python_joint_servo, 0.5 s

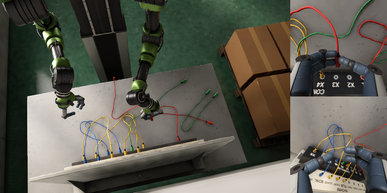R joints -12 -38 142 -27 -71 -115, 313 -199 1060, 19 18 -96, -70 71 0, 24, tips 0 -21 129, 12 20 131, -12 21 131. L joints -25 -16 106 -42 -97 -68, 376 176 926, 18 1 -98, 5 100 2, 3, tips 0 9 126, 12 -11 130, -12 -12 131. Torso joints 807. Base. Camera 737 67 2153, -37 7 -93, 19 98 0
right.servo_j([-0.216, -0.656, 2.470, -0.480, -1.239, -2.015])
right.gripper.move(0.024)
right.move_thumb(0.000, -0.021, 0.129)
right.move_index(0.012, 0.020, 0.131)
right.move_middle(-0.012, 0.021, 0.131)
left.servo_j([-0.434, -0.275, 1.858, -0.728, -1.697, -1.180])
left.gripper.move(0.003)
left.move_thumb(0.000, 0.009, 0.126)
left.move_index(0.012, -0.011, 0.130)
left.move_middle(-0.012, -0.012, 0.131)
torso.move(0.807)
base.move(0.000, 0.000, 0.000)

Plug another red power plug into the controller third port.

right.servo_j([-0.217, -0.657, 2.471, -0.480, -1.239, -2.013])
right.move_index(0.012, 0.021, 0.131)
left.servo_j([-0.329, -0.025, 1.504, -0.733, -1.499, -1.231])
left.gripper.move(0.000)
left.move_thumb(0.000, -0.005, 0.116)
left.move_index(0.012, 0.002, 0.122)
left.move_middle(-0.012, 0.002, 0.121)
